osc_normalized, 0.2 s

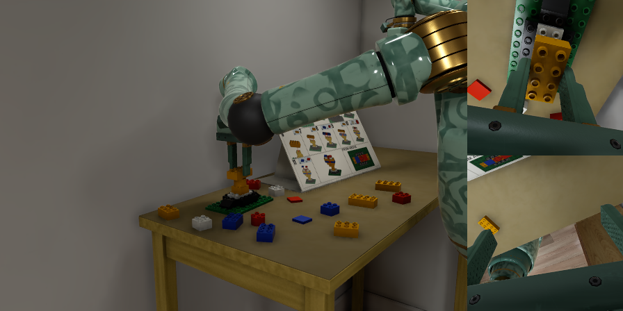R 542 -362 1135, 0 0 -100, 0 -100 0, 110. L 570 264 892, 0 0 -100, 96 27 0, 30. Base. Camera -269 876 1134, 80 -57 -19, -58 -81 -2

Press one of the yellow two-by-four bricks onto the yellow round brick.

[0.000, 0.000, 0.000, 0.000, 0.000, 0.000, -1.00, 0.000, 0.000, -0.027, 0.005, 0.006, 0.002, 0.63, 0.000, 0.000, 0.000]
